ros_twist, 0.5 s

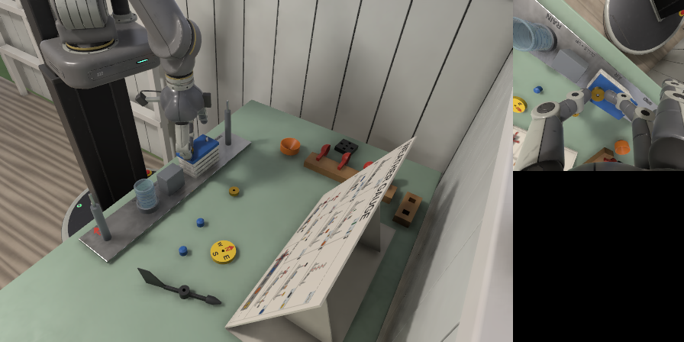R 464 37 100, 0 0 -100, -76 65 0, 21, tips 0 -25 175, 30 112 167, 0 20 177, -30 114 166. Base. Camera 1083 -321 665, -53 51 -68, 67 74 4

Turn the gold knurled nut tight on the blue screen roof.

twist: {linear: {x: 0.001, y: 0.001, z: -0.002}, angular: {x: 0.00, y: 0.00, z: -2.04}}
gripper: {position: 0.006}
thumb: {thumb_x: 0.000, thumb_y: 0.000, thumb_z: 0.000}
index: {index_x: 0.000, index_y: -0.003, index_z: 0.003}
middle: {middle_x: 0.000, middle_y: 0.000, middle_z: 0.000}
ring: {ring_x: 0.000, ring_y: -0.020, ring_z: 0.011}
cmd_vel: {linear: {x: 0.000, y: 0.000}, angular: {z: 0.000}}
